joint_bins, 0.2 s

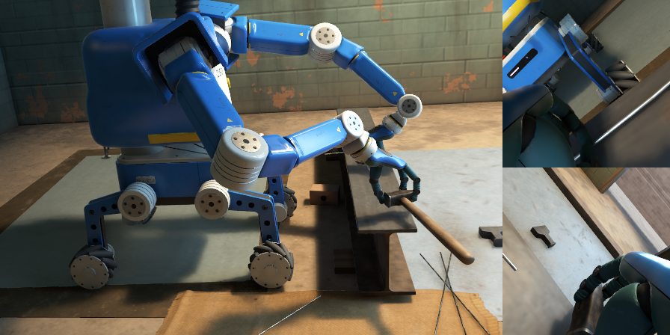R joints 29 57 -45 114 27 -61 48, 559 -200 245, 10 -3 -99, 97 22 9, 47, tips 9 20 123, 26 71 125, -3 93 126. L joints 84 22 -125 46 -27 91 27, 522 129 207, -14 -1 -99, 98 13 -14, 0, tips 18 -39 105, 19 -52 108, 6 -45 63. Torso joints 20. Base. Camera 379 -1467 784, -12 94 -33, 99 10 -8

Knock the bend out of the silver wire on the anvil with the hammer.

123 115 126 144 105 90 155 86 128 128 128 128 128 128 128 128 128 128 128 128 128 128 128 128 0 128 128 128 128 128 128 128 128 128 128 128 128 128
